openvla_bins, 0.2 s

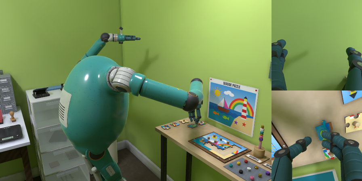R 369 186 1434, 3 96 28, -26 -27 93, 21, tips 0 -20 146, 12 18 147, -12 18 146. L 1 -398 1753, 97 -3 26, 26 24 -94, 126, tips 0 75 145, 12 -74 147, -12 -74 147. Base. Camera 650, -3 -96 -28

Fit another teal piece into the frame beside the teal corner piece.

124 128 141 127 120 126 43 128 128 128 128 128 128 128 128 128 128 128 128 128 128 128 255 128 128 128 128 128 128 128 128 128 128 128 128
